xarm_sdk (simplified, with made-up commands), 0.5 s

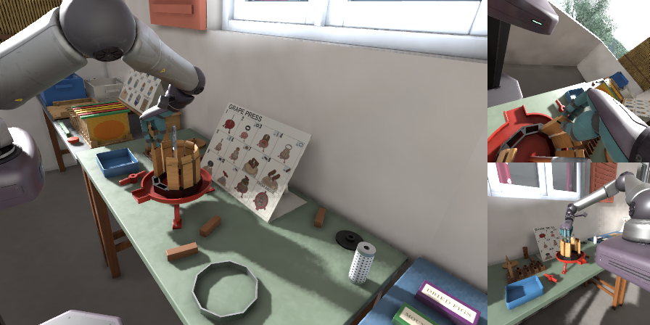R 447 66 212, -1 7 -100, -59 80 7, 2, tips 15 37 124, 24 54 126, 6 54 125, -10 43 56, -22 42 51. Base. Camera 160 -728 569, 56 69 -46, 79 -61 5
arm.set_servo_cartesian([447.0, 66.5, 212.0, 176.2, 1.9, -143.8])
arm.set_gripper_position(13)
arm.move_thumb(15.5, 37.3, 124.0)
arm.move_index(24.0, 53.7, 125.8)
arm.move_middle(6.0, 53.9, 124.9)
arm.move_ring(-9.9, 43.0, 55.7)
arm.move_little(-21.8, 42.0, 51.1)
base.move(0.0, 0.0, 0.0)

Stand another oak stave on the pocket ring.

arm.set_servo_cartesian([450.9, 69.9, 200.1, 176.1, -0.1, -143.7])
arm.set_gripper_position(0)
arm.move_thumb(19.2, 59.3, 115.0)
arm.move_index(21.5, 43.6, 121.7)
arm.move_middle(5.0, 43.9, 119.9)
arm.move_ring(-9.9, 43.1, 55.3)
arm.move_little(-21.5, 42.0, 51.2)
base.move(0.0, -0.1, 0.0)
